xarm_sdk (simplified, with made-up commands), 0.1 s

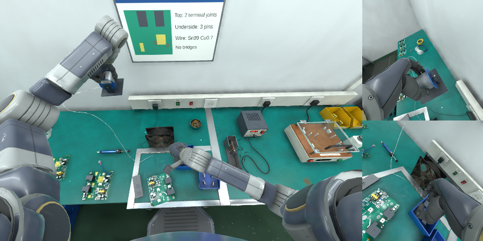R 356 21 133, -7 12 -99, 90 44 -1, 9, tips 17 30 107, 18 64 108, 7 44 74, -10 40 66, -22 39 59. L 616 291 420, 25 -1 -97, 5 -100 2, 41, tips 15 -17 124, 24 -74 125, 6 -74 125, -10 -43 56, -22 -42 51. Base. Head -2 54. Camera 108 -1 805, 58 -2 -81, -4 -100 0
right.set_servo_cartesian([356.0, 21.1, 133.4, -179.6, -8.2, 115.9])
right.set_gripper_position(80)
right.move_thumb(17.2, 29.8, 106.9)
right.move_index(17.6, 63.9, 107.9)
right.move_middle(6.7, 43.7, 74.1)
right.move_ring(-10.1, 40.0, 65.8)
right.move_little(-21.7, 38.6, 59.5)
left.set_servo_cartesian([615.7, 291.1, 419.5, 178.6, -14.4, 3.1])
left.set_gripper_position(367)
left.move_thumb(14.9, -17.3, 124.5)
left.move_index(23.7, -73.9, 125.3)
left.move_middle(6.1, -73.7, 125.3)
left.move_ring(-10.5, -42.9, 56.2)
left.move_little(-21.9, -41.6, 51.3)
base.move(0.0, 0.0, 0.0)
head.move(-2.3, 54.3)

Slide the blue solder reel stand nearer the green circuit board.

right.set_servo_cartesian([355.8, 20.7, 133.9, -179.6, -8.2, 115.9])
right.set_gripper_position(78)
right.move_thumb(17.1, 29.3, 106.7)
right.move_index(17.5, 64.1, 107.8)
right.move_middle(6.7, 43.7, 74.2)
right.move_ring(-10.2, 40.3, 65.6)
right.move_little(-21.4, 38.6, 59.6)
left.set_servo_cartesian([604.6, 279.2, 433.6, 178.6, -14.3, 2.1])
left.set_gripper_position(236)
left.move_thumb(18.9, -59.3, 109.4)
left.move_index(20.7, -50.9, 119.3)
left.move_middle(5.3, -51.7, 116.9)
left.move_ring(-10.7, -43.1, 56.0)
left.move_little(-21.1, -40.7, 51.9)
base.move(0.1, 0.0, 0.0)
